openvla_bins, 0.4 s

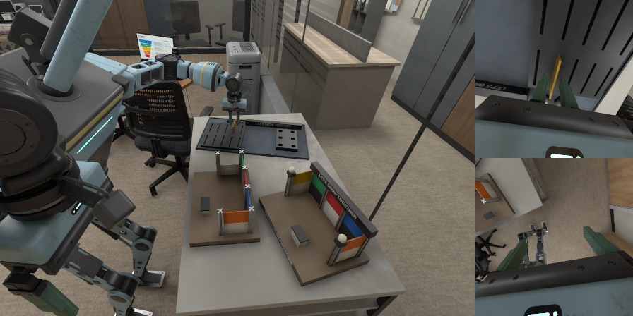R -188 130 320, 0 77 64, -9 64 -77, 110. L -16 -179 1228, -1 77 63, -99 -10 10, 23. Base. Camera 699, 1 -77 -63

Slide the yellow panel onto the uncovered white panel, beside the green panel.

128 128 128 128 128 128 255 128 128 128 128 128 128 0 128 128 128
